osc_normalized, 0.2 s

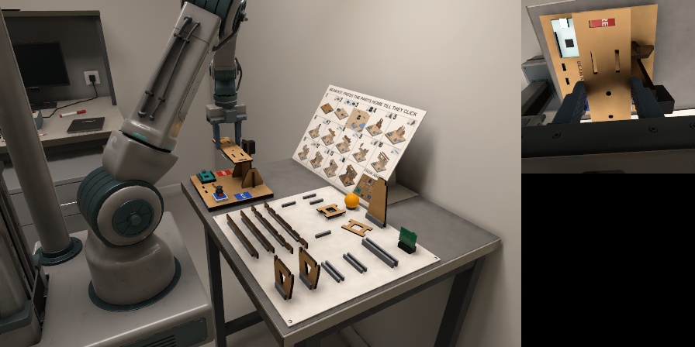R 389 379 1006, 0 0 -100, 100 -2 0, 53. Base. Camera 63 -554 1370, 38 82 -43, 90 -43 -1

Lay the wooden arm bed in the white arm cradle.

[-0.002, -0.001, -0.022, 0.017, 0.011, 0.000, 0.22, 0.000, 0.000, 0.000]
